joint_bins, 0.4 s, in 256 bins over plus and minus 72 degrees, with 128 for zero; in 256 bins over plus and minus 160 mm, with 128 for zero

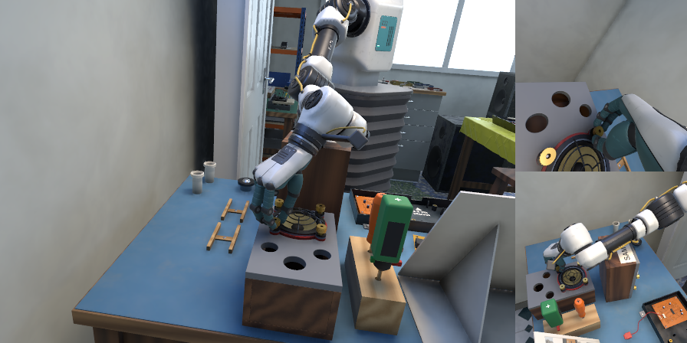R joints 31 40 51 -1 -75 71, 431 -690 139, 0 0 -100, 0 -100 0, 12, tips 14 34 124, 24 61 125, 6 61 124, -10 40 57, -22 40 53. Torso joints 440. Base. Camera 879 -1057 456, -76 54 -36, 55 83 7

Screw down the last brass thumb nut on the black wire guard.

102 148 148 181 160 67 45 128 125 128 128 129 128 128 129 128 128 128 132 128 127 132 128 128 128 128
